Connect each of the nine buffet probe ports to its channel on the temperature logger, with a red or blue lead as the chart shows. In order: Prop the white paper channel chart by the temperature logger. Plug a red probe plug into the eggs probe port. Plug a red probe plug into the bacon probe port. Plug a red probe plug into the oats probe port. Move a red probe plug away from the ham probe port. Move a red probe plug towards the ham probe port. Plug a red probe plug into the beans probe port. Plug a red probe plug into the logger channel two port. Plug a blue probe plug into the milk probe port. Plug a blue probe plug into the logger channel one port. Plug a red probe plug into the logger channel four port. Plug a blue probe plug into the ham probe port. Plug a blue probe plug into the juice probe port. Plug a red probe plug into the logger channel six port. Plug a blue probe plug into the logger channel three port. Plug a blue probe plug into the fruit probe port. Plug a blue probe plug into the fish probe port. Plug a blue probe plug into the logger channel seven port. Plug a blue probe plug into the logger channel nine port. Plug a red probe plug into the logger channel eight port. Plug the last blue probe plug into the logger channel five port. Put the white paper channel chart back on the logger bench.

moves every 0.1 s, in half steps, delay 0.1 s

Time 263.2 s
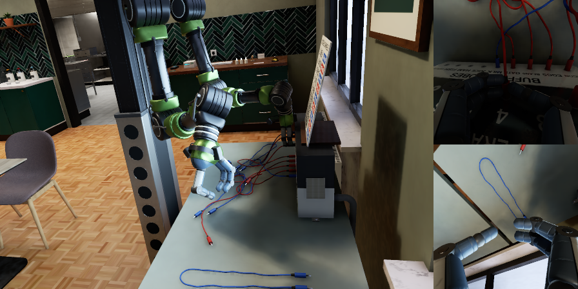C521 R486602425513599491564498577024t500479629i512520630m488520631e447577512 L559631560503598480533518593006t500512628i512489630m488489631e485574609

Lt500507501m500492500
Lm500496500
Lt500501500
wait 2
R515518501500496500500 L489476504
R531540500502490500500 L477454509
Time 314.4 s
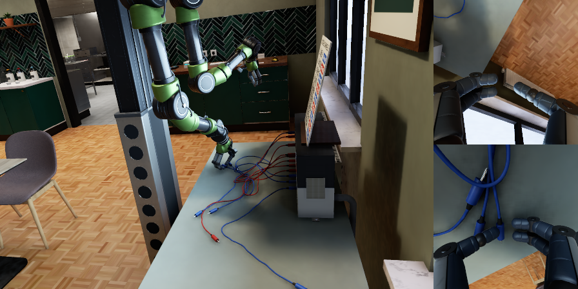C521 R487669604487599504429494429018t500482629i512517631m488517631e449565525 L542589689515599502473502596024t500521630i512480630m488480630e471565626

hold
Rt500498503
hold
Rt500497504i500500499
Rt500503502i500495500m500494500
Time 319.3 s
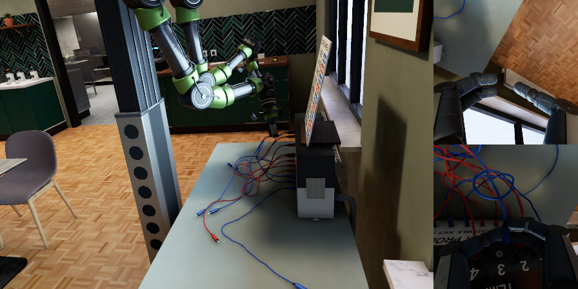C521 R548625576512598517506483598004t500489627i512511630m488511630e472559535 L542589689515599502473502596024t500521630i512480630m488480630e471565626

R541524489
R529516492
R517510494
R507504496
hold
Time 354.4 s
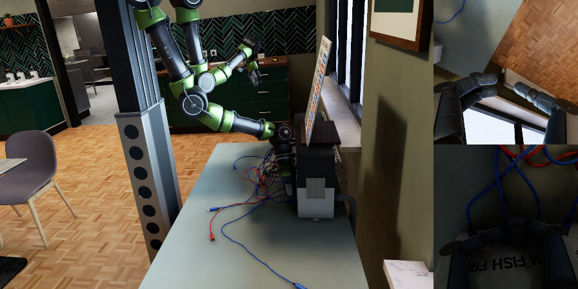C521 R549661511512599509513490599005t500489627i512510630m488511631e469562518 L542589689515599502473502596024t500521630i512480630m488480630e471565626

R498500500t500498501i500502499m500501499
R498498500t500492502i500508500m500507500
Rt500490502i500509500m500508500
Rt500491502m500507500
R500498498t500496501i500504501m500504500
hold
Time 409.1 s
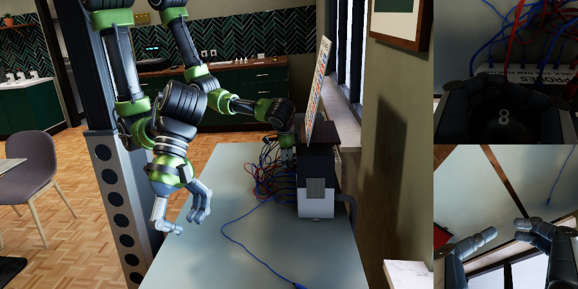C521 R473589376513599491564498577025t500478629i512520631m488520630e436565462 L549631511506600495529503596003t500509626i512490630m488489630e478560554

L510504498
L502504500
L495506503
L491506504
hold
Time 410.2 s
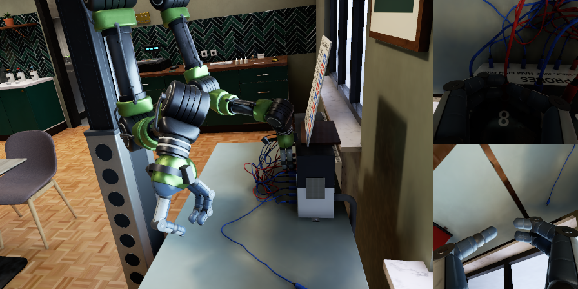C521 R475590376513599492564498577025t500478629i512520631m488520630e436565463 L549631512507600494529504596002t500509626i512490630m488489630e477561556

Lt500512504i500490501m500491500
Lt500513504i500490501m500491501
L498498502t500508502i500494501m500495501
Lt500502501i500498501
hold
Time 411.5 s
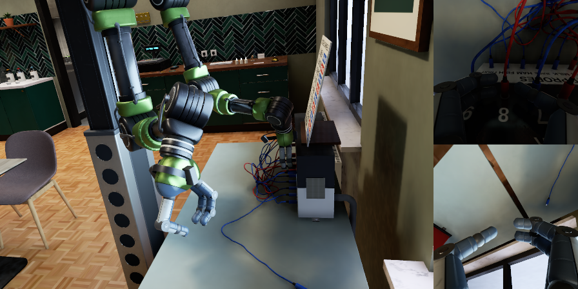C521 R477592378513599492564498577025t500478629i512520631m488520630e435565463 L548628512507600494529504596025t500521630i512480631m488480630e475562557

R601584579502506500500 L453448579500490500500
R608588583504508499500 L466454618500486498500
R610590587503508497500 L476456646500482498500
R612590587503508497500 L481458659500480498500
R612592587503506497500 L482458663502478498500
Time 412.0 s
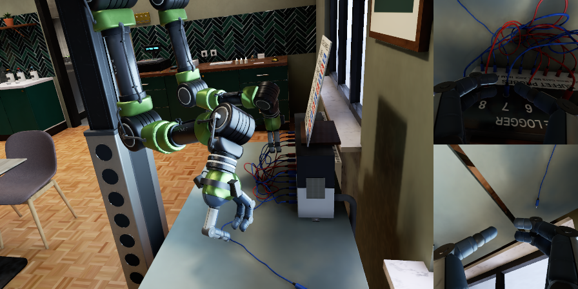C521 R497608392512599493568497573025t500478629i512520631m488520630e436565464 L540618528508599494523504597025t500521630i512480631m488480630e464565568

R612592585503506497500 L482458665502478498500
R608590583506506499500 L482458665503478497500
R604586578503506497500 L484458665503478497500
R588572567503506497500 L484458665503478497500
R567556553 L484458665501478496500
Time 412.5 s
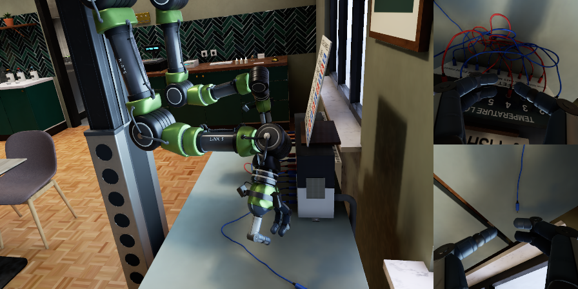C521 R519627409513599495571495570025t500478629i512520631m488520630e446564460 L537610561510599496508504600025t500521630i512480631m488480630e450565577

R540532532 L482458665501478496500
R518516517502502500500 L482458665503478495500
L482458665503480497500
R500500502 L482458665503480497500
L484458667503478497500
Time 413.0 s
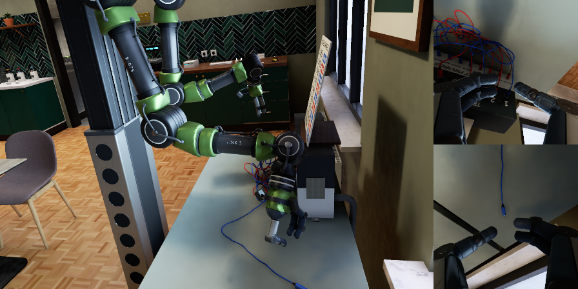C521 R528634415513599495573494568025t500478629i512520631m488520630e454563459 L534601594513599497493504600025t500521630i512480631m488480630e444564574

L484458667503478497500
L484460665503478497500
L485460659503480497500
L488466635504482499500
L490472606504486499500
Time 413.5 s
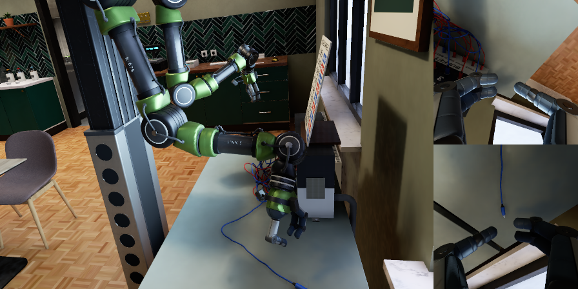C521 R528634415513599496573493568025t500478629i512520631m488520630e454563459 L531593626515599500479504598025t500521630i512480631m488480630e453565573

L494482567
hold
hold
hold
hold
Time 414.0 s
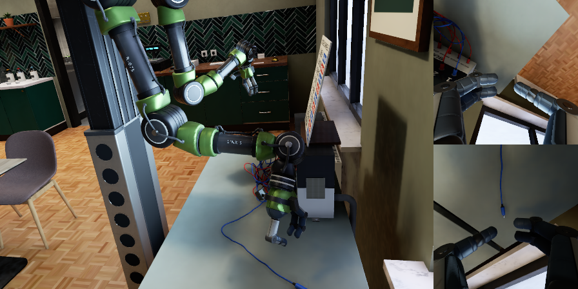C521 R528634416513599496573494568025t500478629i512520631m488520630e454563459 L530590640516599502473502596025t500521630i512480631m488480630e460565577

hold
hold
R498504500 L498504500
R498518500e500518500 L498518500e500518500
R498534500e500536500 L498534498e500536500
R498546500e500550500 L498546498e500550500
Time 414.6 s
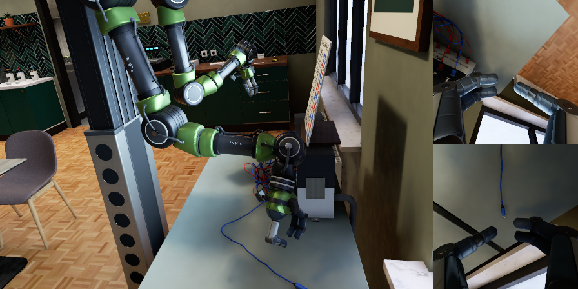C521 R528637416513599496573493568025t500478629i512520631m488520630e454565459 L530592640516599502473502596025t500521630i512480631m488480630e460567577

R498546500e500550500 L498544498e500550500
R498534498e500536500 L498532500e500536500
hold
hold
R498500500
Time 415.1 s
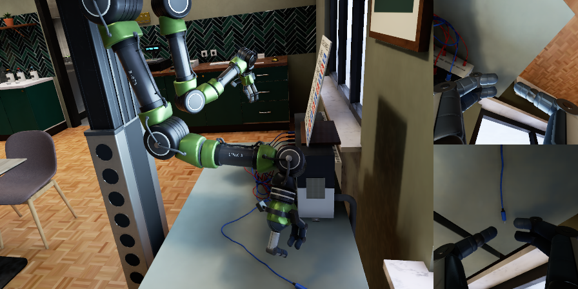C521 R528643416513599496573494568025t500478629i512520631m488520630e454571459 L530598640516599502473502596025t500521630i512480631m488480630e460574577

hold
hold
R498504500
R498532498
R497562497
R497576497502498498500
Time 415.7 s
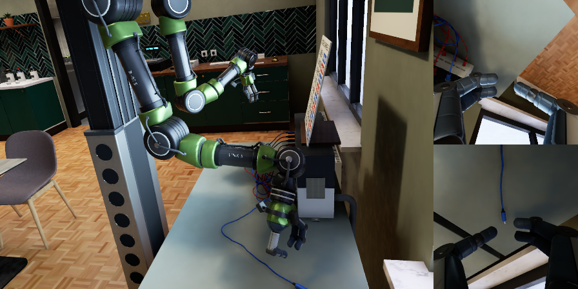C521 R528644416513599495573494568025t500478629i512520631m488520630e454571459 L530598640516599502473502596025t500521630i512480631m488480630e460574577

R499574496
R497556497
R498536498
R498518498
hold
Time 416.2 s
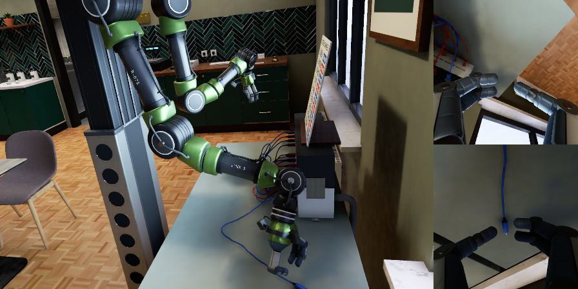C521 R528658415514599496572492569025t500478629i512520631m488520630e457570457 L530598640516599502473502596025t500521630i512480631m488480630e460574577

hold
hold
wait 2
R510518490
R518538480500498500500
R522552477
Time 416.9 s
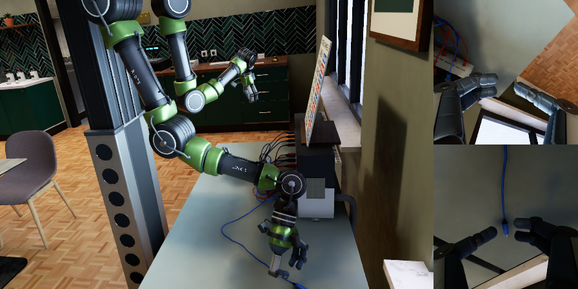C521 R530661414514599496572492569025t500478629i512520631m488520630e461569456 L530598640516599502473502596025t500521630i512480631m488480630e460574577

R517552482
R508550490
R501542496
R498528498
L496500501
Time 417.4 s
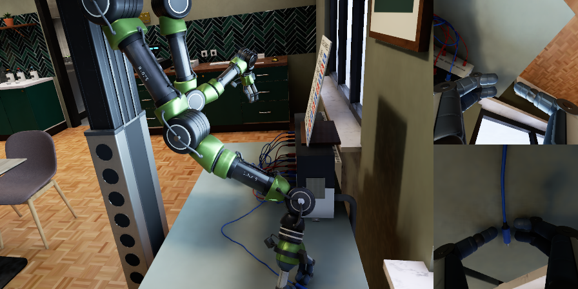C521 R532669411514599496572493569023t500480627i512520631m488520630e470565452 L530598640516599502473502596025t500521630i512480631m488480630e460574577

hold
R498514502t500498503
hold
Rt500497504
hold
Rt500502503i500495500m500495500
hold
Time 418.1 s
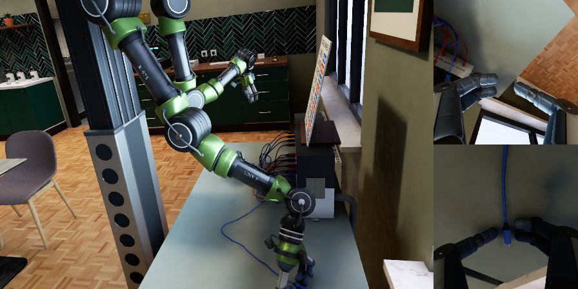C521 R532669411513599496572493569023t500480627i512520630m488520630e471565451 L530599641516599502473502596025t500521630i512480631m488480630e460574577

Rt500502502i500495500m500495500
Rt500502502i500496500m500495500
Rt500502503i500496501m500495500
Ri500496501m500495500
Rt500499503i500496501m500498500
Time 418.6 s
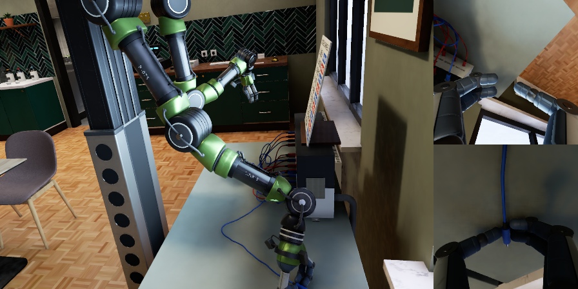C521 R532670411514599496572493569010t500486626i512514629m488513631e471565451 L530599641516599502473502596025t500521630i512480631m488480630e460574577

Rt500496503i500496501m500501500
Rt500500501i500499500m500497498
Rt500505498i500497498m500493496
Rt500511494i500493496m500489494
Rt500511494i500492496m500489494
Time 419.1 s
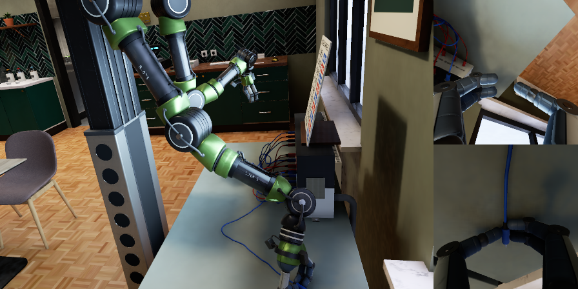C521 R532670411514599496572493569007t500487626i512511629m488511630e471565451 L530599641516599502473502596025t500521630i512480631m488480630e460574577

hold
Rt500509496
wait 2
R492506502
R492504502
R494502501
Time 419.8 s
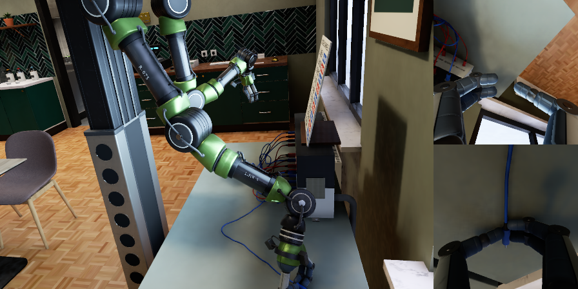C521 R533670411514599496572492569004t500489625i512510628m488511630e471565451 L530599641516599502473502596025t500521630i512480631m488480630e460574577

R494500501
R494498501
R494496501
R494492501
R496486501
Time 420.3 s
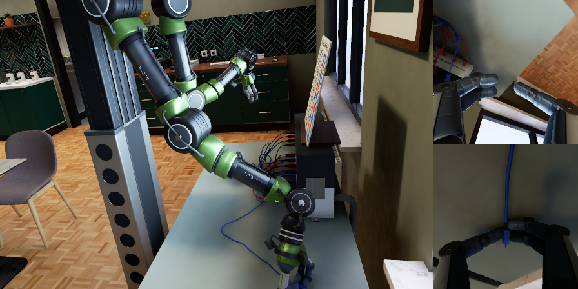C521 R532670411514599496572492569004t500489625i512511629m488511630e469566452 L530599640516599502473502596025t500521630i512480631m488480630e460574577

R495464503
R488442511500496500500t500508496i500492496m500490495
R469426535500490498500t500505498i500494497m500492496
R450422564499482496500t500506497i500493497m500491495
R430424593501472494500t500508496i500492496m500490494
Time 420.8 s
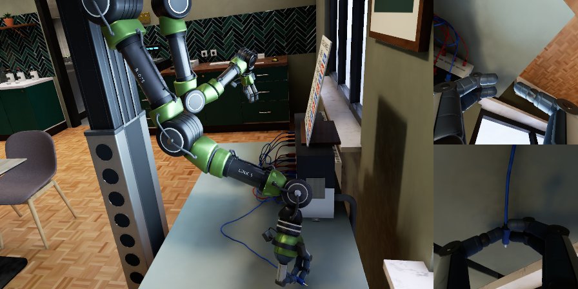C521 R531662413514599497570492571005t500489626i512510629m488511631e462569455 L530599640515599502473502596025t500521630i512480631m488480630e460574577

R419428611501466494500t500510495i500491496m500489494
R412432623501462494500t500510494i500491495m500488493
R413436629501462494500
R418440632503462493500
R427444638505464493500
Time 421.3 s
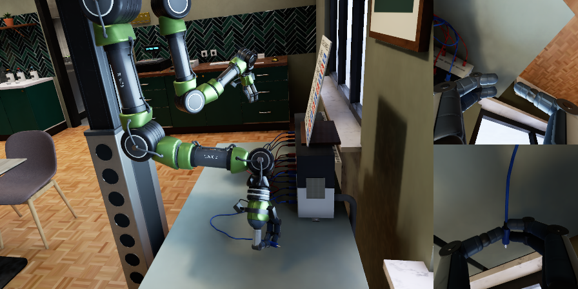C521 R516648434518598500553490584004t500489626i512510630m488511631e432574466 L530599641516599502473502596025t500521630i512480631m488480630e460574577

R443448645505466493500
R459454652504470491500
R478462656507474492500
R493470659509476492500
R508476662509480492500
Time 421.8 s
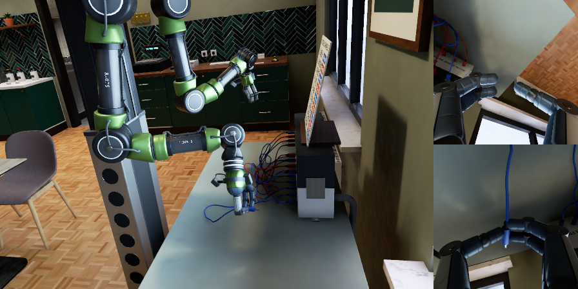C521 R506638463523597506533487594004t500490626i512510630m488511631e414572463 L530599640516599502473502596025t500521630i512480631m488480630e460574577

R518480664509482492500
R523482665509484492500
R525482664509484494500
R527482666511484494500
R527482666511484494500
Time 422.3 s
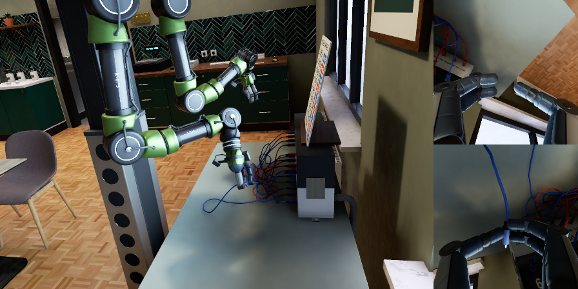C521 R509634495527595513520481596004t500490626i512510630m488511631e424573460 L530599640516599502473502596025t500521630i512480631m488480630e460574577

R526482662509486494500
R523482655509486494500
R519484629507488494500
R513486599505490495500
R507492560t500508496i500491495m500489494
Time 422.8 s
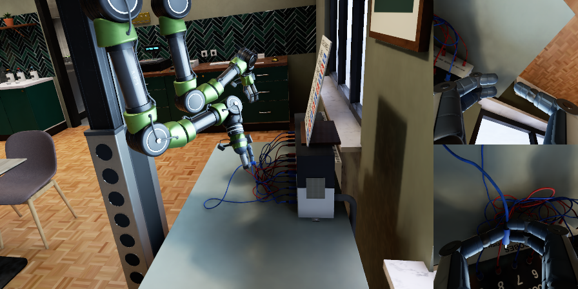C521 R515630527530593521510475596004t500490626i512510630m488511631e439574471 L530599641515599502473502596025t500521630i512480631m488480630e460574577

Rt500506498i500493497m500491496
hold
R498498500m500491495
R498498500502500500500i500493496
hold
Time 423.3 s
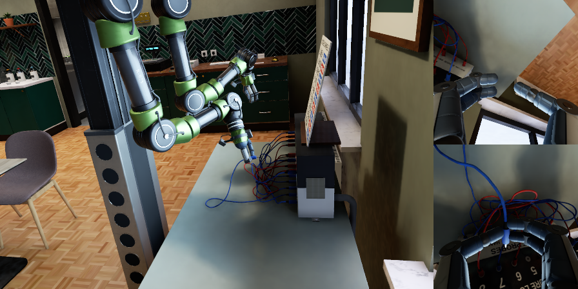C521 R516629535530593523507474596005t500489627i512510630m488511631e442573475 L530599641516599502473502596025t500521630i512480631m488480630e460574577

B499502500
B494510500
B488521500
B482532500
R494498509 B477541500
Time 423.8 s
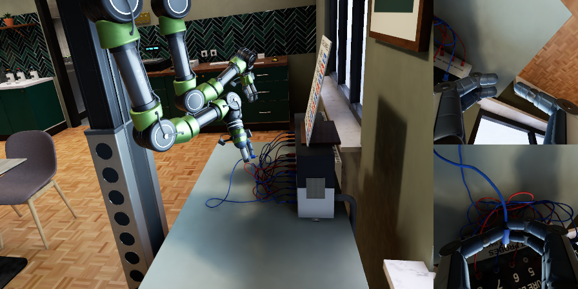C521 R515629538530592524507473596005t500489627i512510630m488511631e440573480 L529598644515599503473501596025t500521630i512480631m488480630e458574581

B472549499
B470553499
B469555500
B469554500
B471552500
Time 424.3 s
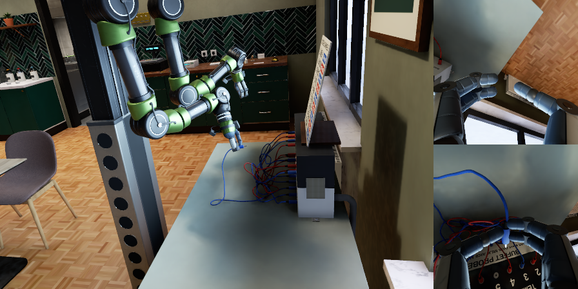C521 R504629572531592523507474596005t500489627i512510630m488511631e429573515 L519599678516599502473502596025t500521630i512480631m488480630e447574617

B474547500
B478539500
B483530499
B488520500
B494510500
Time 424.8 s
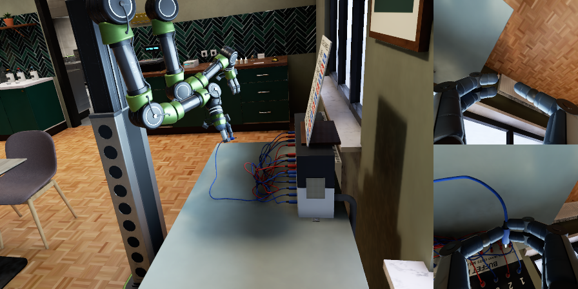C521 R497629595531592523507474596005t500489627i512510630m488511631e423573534 L512599701516599502473502596025t500521630i512480631m488480630e441574636

hold
hold
R502500498
hold
hold
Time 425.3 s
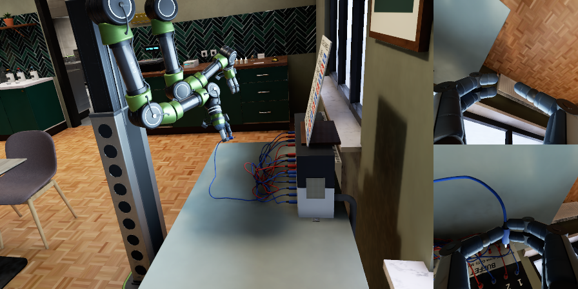C521 R497629596530592524507473596005t500489627i512510630m488511631e422573537 L511598701515599503473502596025t500521630i512480631m488480630e440574639

hold
hold
hold
hold
R515496476497500503500
